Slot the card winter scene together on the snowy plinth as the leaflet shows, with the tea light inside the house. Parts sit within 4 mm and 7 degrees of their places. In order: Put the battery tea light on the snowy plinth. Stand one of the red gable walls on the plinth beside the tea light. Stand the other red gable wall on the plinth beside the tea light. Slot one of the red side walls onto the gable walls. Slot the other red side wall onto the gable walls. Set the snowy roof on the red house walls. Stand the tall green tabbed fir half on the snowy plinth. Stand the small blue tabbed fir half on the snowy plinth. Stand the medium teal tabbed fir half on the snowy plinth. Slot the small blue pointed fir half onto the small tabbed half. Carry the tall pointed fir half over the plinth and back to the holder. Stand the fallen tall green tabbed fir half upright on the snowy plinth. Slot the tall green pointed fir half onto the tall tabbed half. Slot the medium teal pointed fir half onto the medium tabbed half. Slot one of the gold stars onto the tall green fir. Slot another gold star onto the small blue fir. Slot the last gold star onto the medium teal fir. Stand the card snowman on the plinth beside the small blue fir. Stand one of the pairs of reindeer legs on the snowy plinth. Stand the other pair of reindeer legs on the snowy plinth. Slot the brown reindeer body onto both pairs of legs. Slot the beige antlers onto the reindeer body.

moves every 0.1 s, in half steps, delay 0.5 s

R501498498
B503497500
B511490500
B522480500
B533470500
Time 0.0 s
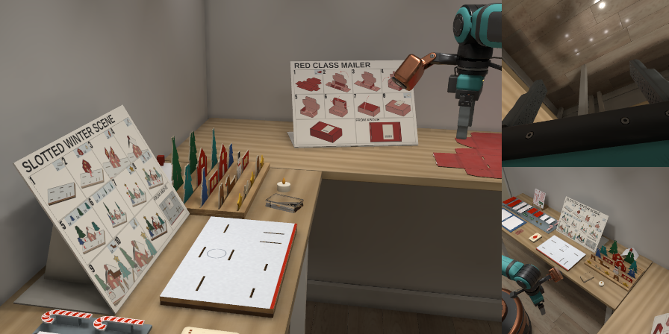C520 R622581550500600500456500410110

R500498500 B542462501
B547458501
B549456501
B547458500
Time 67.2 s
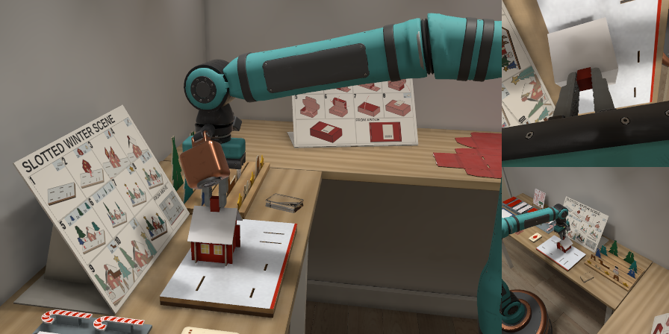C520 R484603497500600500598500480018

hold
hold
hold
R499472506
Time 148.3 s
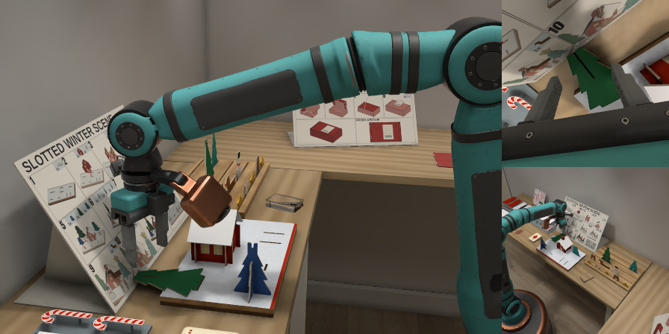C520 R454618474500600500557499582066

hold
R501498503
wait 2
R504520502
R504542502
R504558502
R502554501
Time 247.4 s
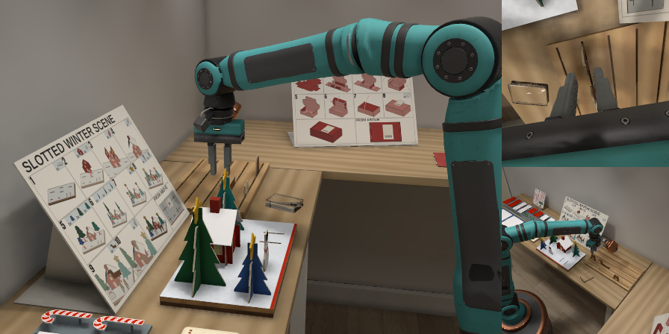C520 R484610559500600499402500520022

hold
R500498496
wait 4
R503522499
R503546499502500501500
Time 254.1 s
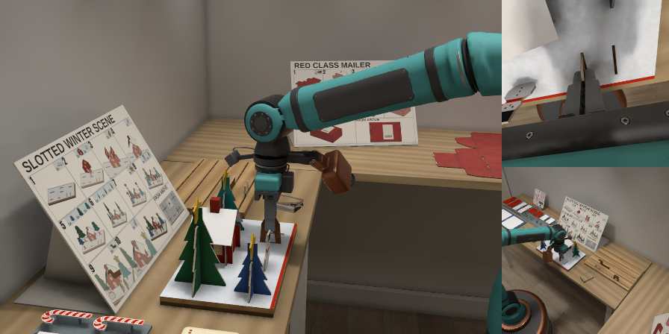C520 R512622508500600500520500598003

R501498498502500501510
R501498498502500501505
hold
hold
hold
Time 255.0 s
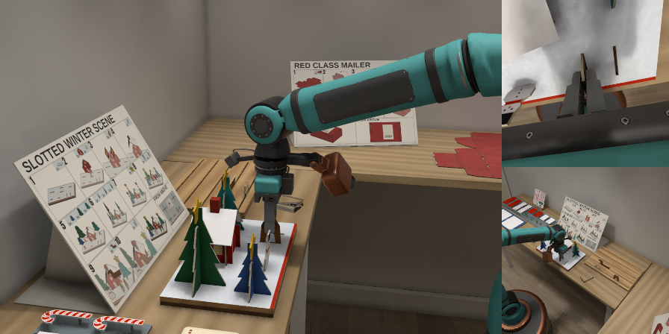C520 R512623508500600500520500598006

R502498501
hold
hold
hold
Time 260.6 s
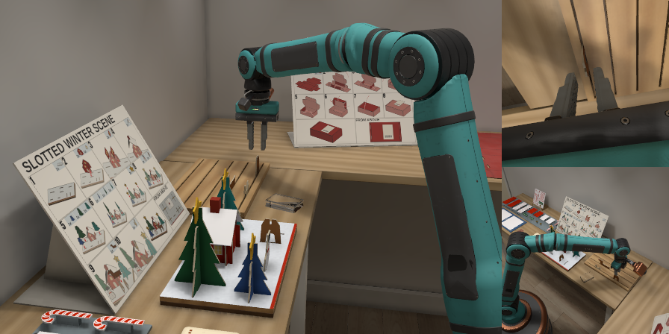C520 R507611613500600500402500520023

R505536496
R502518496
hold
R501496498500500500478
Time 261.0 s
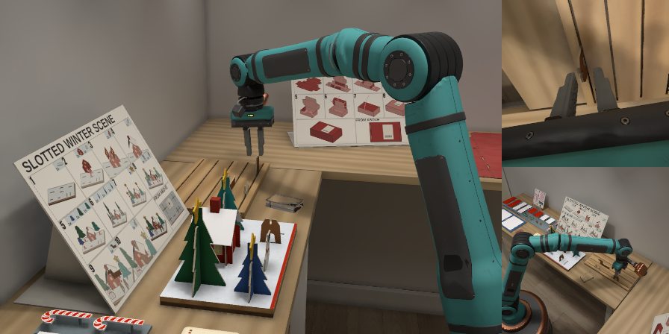C520 R505616614507600499402507520023

hold
hold
hold
hold
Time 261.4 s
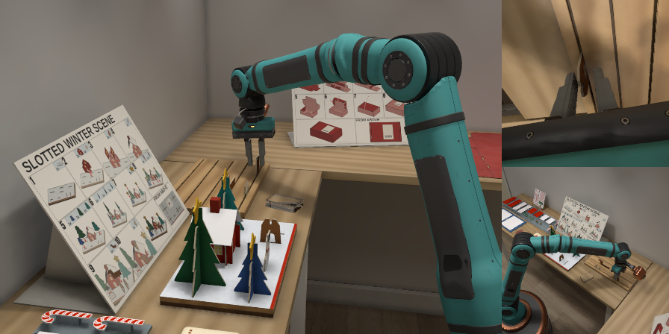C520 R506623613508600498402508520023

hold
R500472496
R500446487500504500500
R502426462500516500500
R505428435500528500500
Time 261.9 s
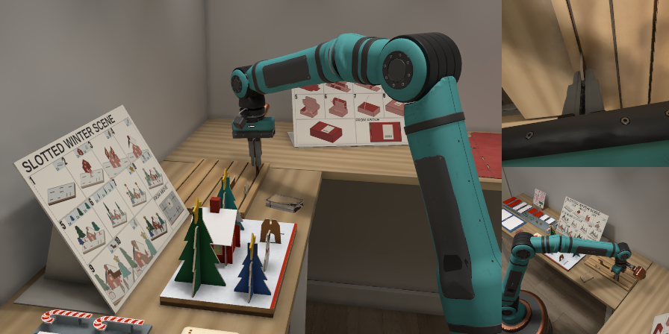C520 R506623613508600498402508520003

R508444413502540501500
R508464404502544501500
R508480400500546500500
R507488399499546502500
R507492399499546502500
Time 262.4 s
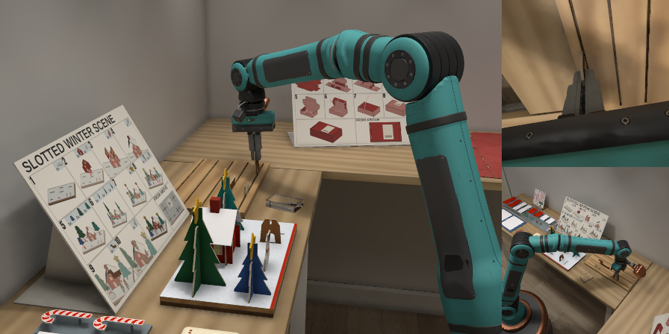C520 R506618612508600498403508521003

R507492399499548502500
R507492399500548500500
R507492399500548500500
R508494400502546501500
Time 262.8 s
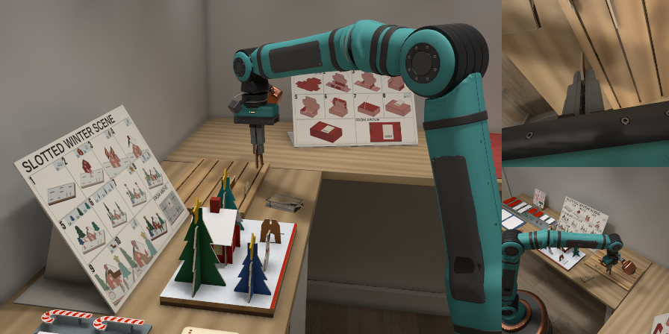C520 R507610597506600498411507545003

R509494398502546501500
R507494397502546501500
R507494399500546500500
R507496399499546502500
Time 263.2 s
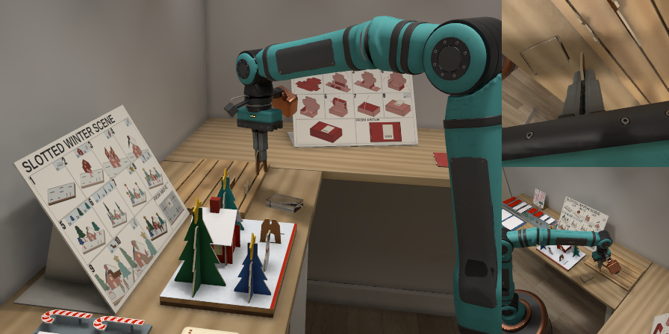C520 R509609581505600496427506568003

R507498402499546502500
R508498400500546500500
R508500400500546500500
R508504400500546500500
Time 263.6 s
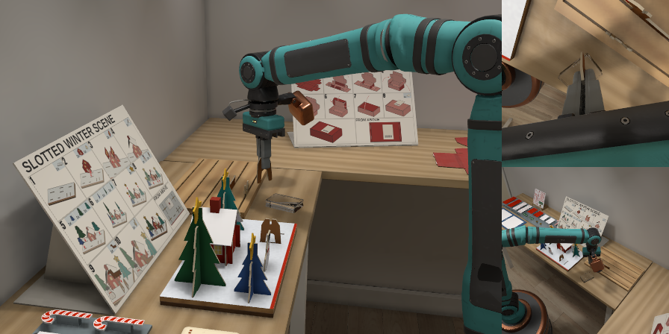C520 R510608564503600496448505585003

R508508400500546500500
R508516400500546500500
R506524404500546500500
R506538417502540501500
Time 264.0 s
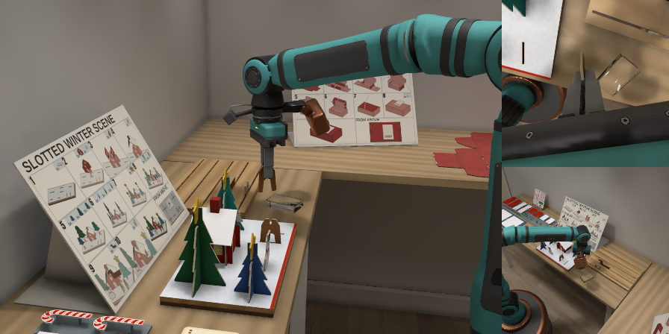C520 R511608548501600496472504596003

R505548435500530500500
R506538460499518502500
R503522481
hold
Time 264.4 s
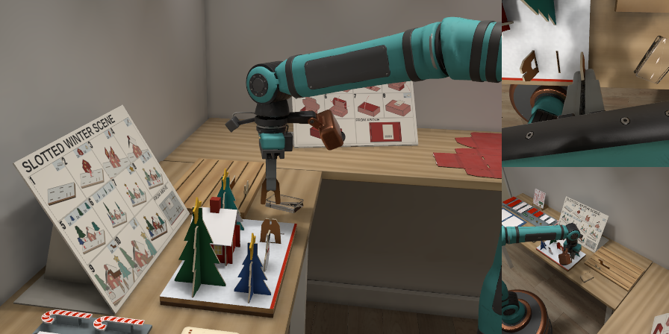C520 R513610531500600496499504600003

R501498498500500500500
hold
hold
R503506499
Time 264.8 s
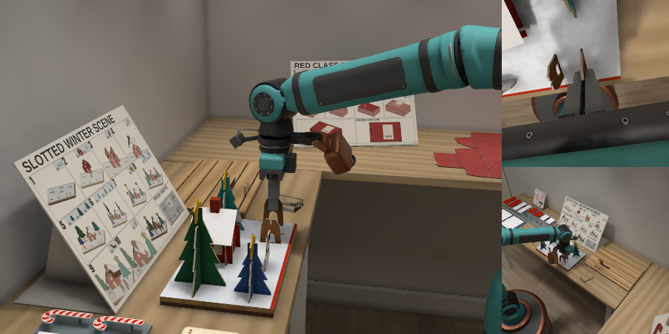C520 R514617519500600497519503598003

R503512499
R503516499
R503514499
R502508501
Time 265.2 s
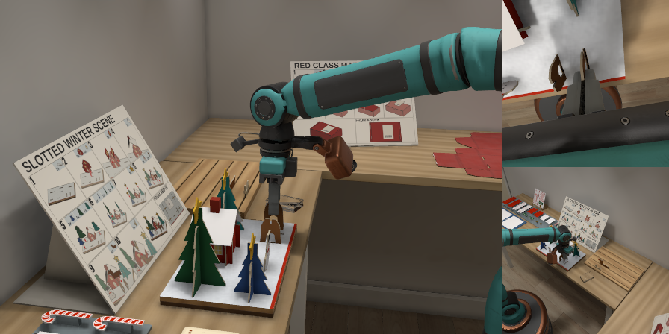C520 R514618519499600496520504598003

R503502504
R502500505
R503500506
R502502501503500499500
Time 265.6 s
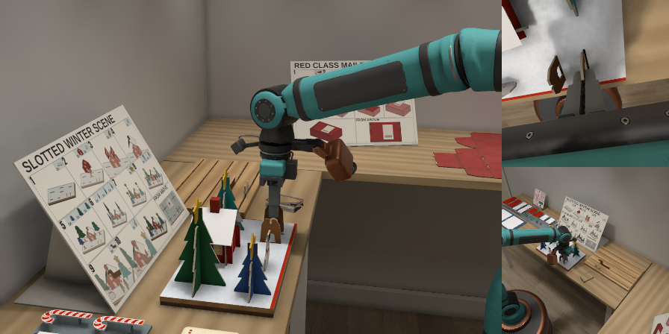C520 R514619519499600497520504598003

R502504496505500498500
R500508496508500498500
R500510496
R500508496
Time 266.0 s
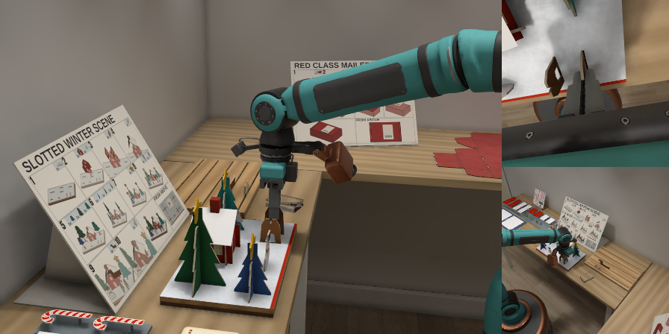C520 R514620519499600496520504598003

hold
hold
R501498498500500500500
hold
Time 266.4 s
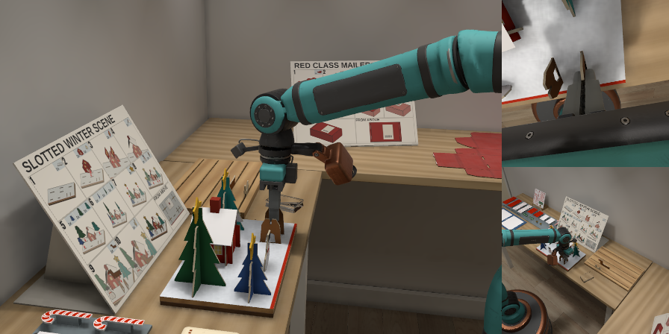C520 R514621519500600499520501598003

hold
R501498498500500500510
R501498498500500500505
hold
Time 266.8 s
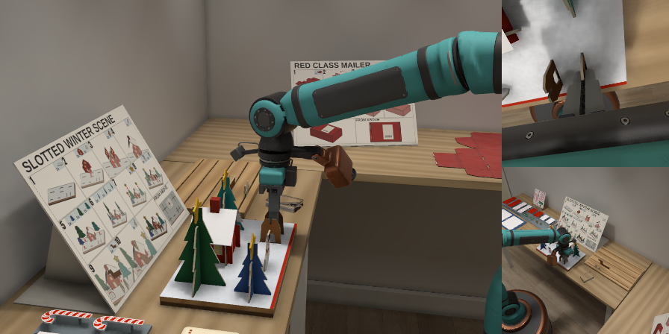C520 R514622519500600500520500598003

R503498499
hold
hold
hold
hold
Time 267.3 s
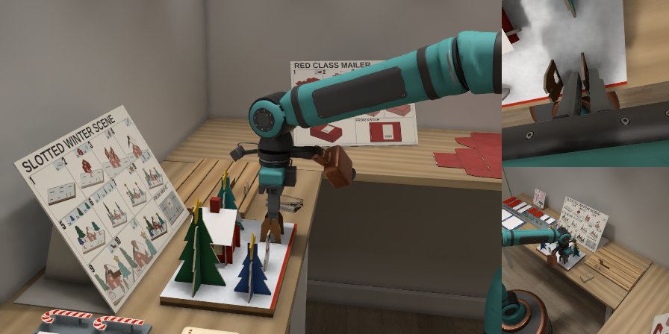C520 R514622519501600500520500598006

hold
hold
R502500501
hold
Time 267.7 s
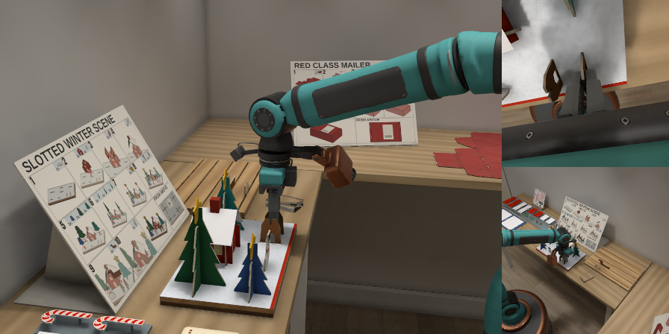C520 R514622519501600500520500598006

hold
hold
hold
hold
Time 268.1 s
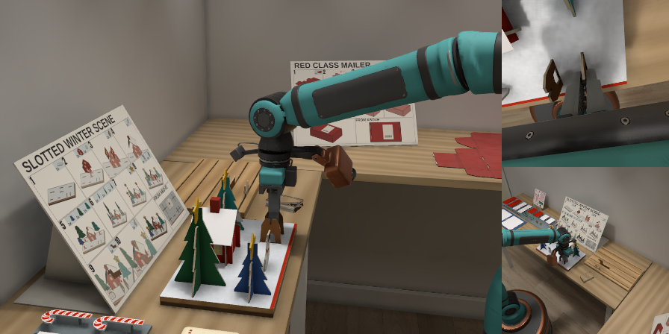C520 R514622519501600500520500598006

hold
hold
R501470498500498500517
R500442504500496500500
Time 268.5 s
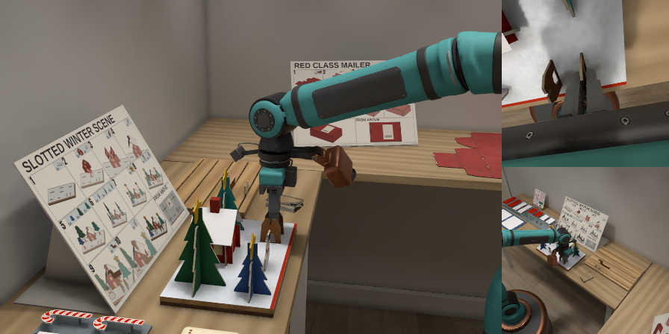C520 R514623519501600500520500598006

R493422521500484500500
R485424544499470502500
R479444561500458500500
R476464571500452500500
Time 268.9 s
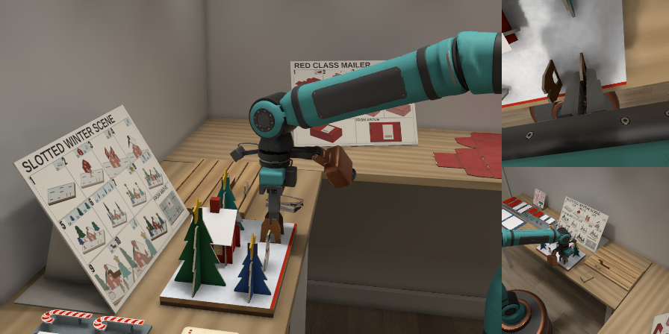C520 R514623519501600500520500598006

R475480573502450501500
R476490571502450501500
R476496571502450501500
R476498571500452500500
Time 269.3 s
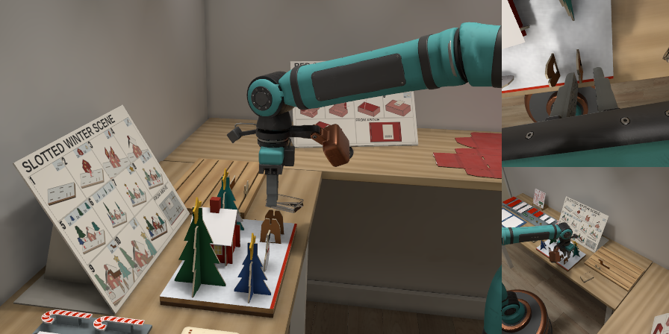C520 R513611523500600500510500600023

R475500573500452500500
R475500573500452500500
R476500571502450501500
R475498573502450501500
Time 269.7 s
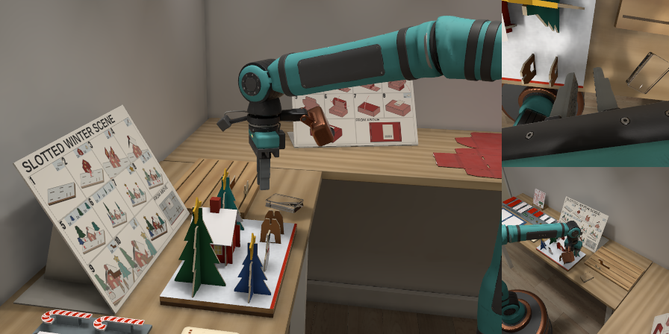C520 R509608534500600500484500599023

R476498571502450501500
R475500573502450501500
R476500571502450501500
R474502570500450500500
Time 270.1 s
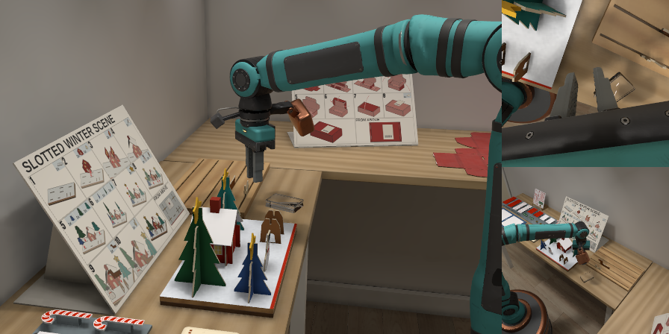C520 R503608547500600499454501589023

R474502570500452500500
R473504572500452500500
R475504573502452501500
R476506571502450501500
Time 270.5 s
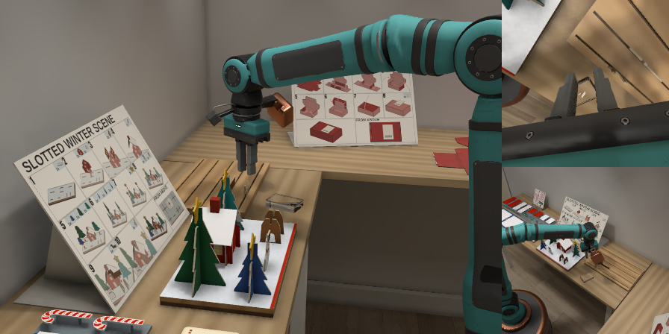C520 R499608558500600500433500574023

R477512567502452501500
R479520561500458500500
R485516540500472500500
R491508520
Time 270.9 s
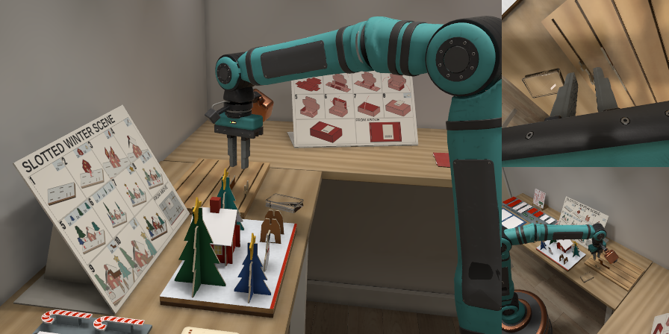C520 R494609572500600499413501549023

hold
hold
R501498498502500501500
hold
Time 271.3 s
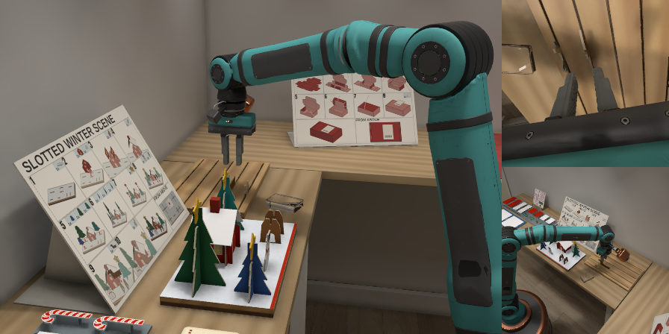C520 R490611582500600500403501526023

hold
hold
hold
hold
R500496496
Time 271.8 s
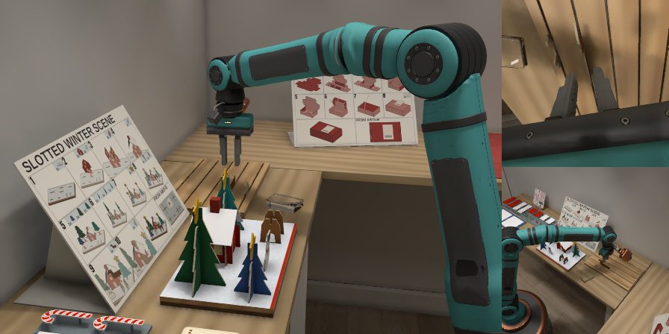C520 R489613585500600500402500520023

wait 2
R500518496
R498540495
R498562495
R499568497
R501564498
R501556498
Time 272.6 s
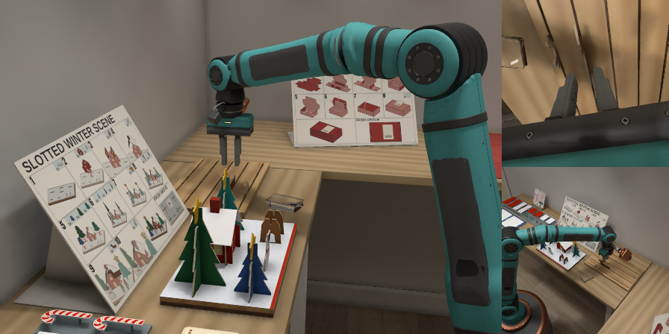C520 R489613584500600500402500520023

R502536496
hold
hold
R501498498500500500478
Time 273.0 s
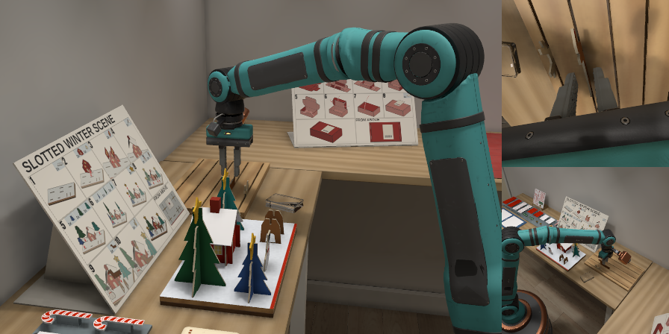C520 R489620584500600500402500520023

hold
hold
hold
hold
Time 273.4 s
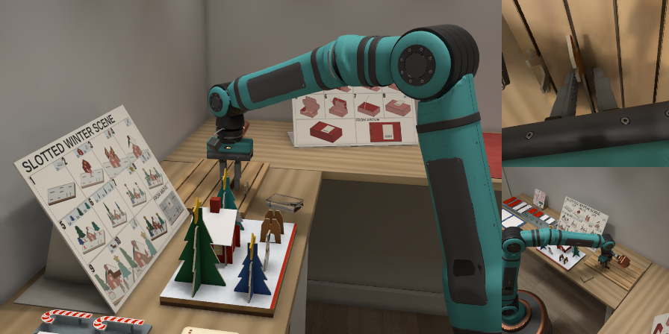C520 R489629584500600500402500520023

hold
R501470494
R503442486
R514418457
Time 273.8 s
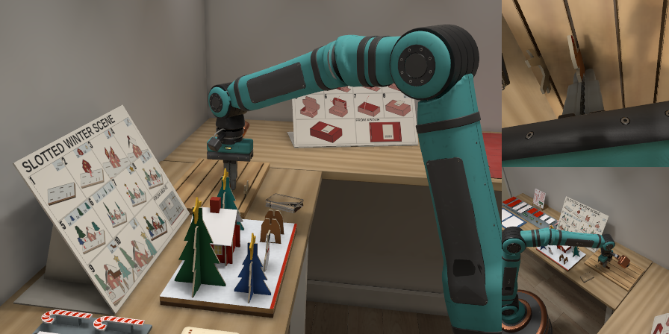C520 R489629584500600500402500520002

R524414426
R533430395
R538448378
R543466369
R543472364
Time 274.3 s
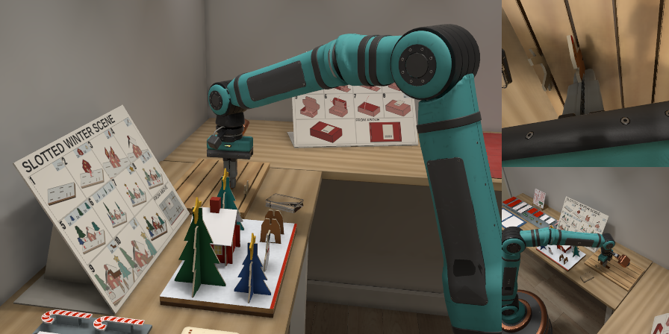C520 R489626584500600500402500520002

R544476363
R544476363
R543478364
R543480364
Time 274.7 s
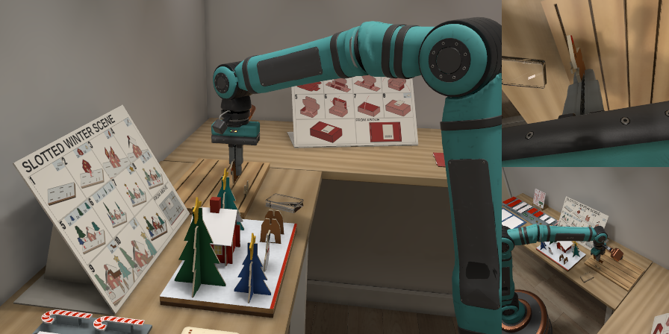C520 R494614570500600501402500520002

R543486364
R542494366
R539508385
R531518408
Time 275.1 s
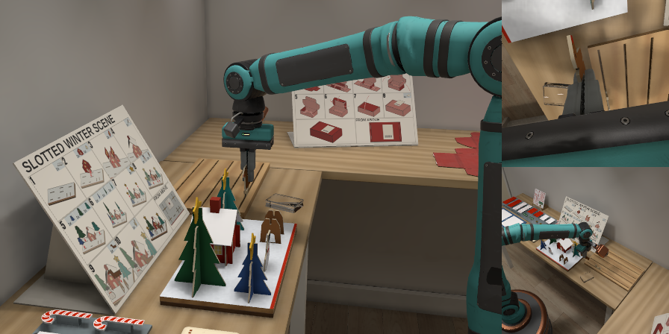C520 R501610547500600501402500520002

R519518444
hold
hold
R501500498
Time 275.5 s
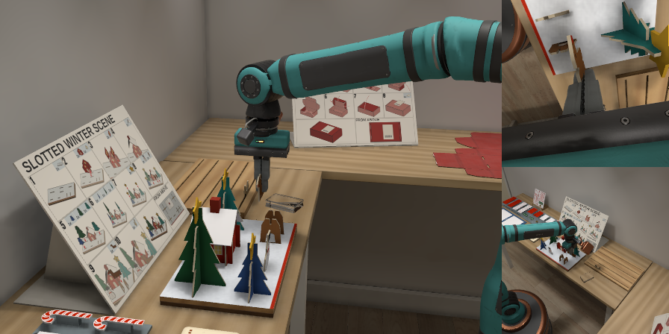C520 R509608525500600501402500520002

hold
hold
hold
hold
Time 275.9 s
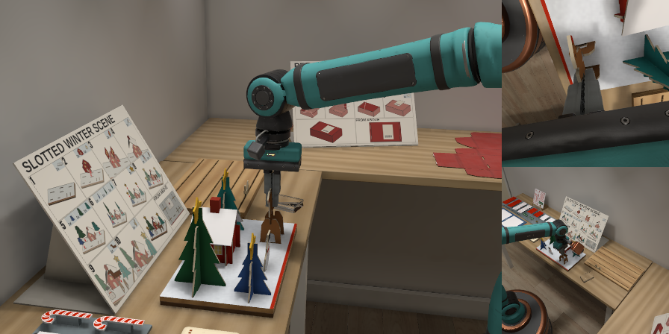C520 R513610513500600500402500520002

R502498501
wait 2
R503504499
R504510500
R504516500
R503520499
R503530499
